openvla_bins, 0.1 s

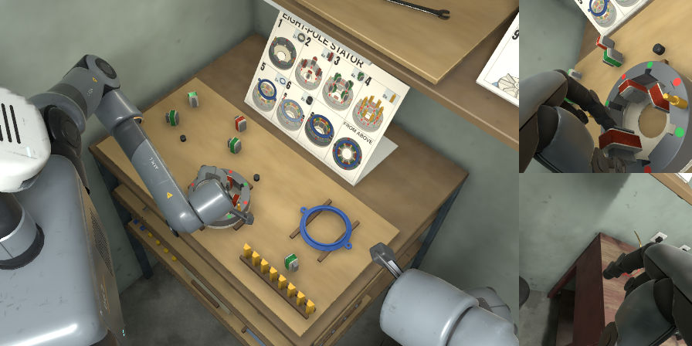R 256 208 714, 1 57 82, 95 -26 17, 71, tips 17 -13 122, 29 105 124, 6 44 75, -13 40 67. L -123 58 1300, -31 44 84, -15 85 -51, 17, tips 16 -22 124, 25 -66 125, 6 -45 63, -14 -43 56. Base. Camera 1200, -1 -57 -82

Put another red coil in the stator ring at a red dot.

128 128 128 128 128 128 188 128 128 128 128 128 128 128 128 128 128 128 128 129 129 129 128 128 127 3 128 128 128 128 128 128 128 128 128 128 128 128 128 128 128
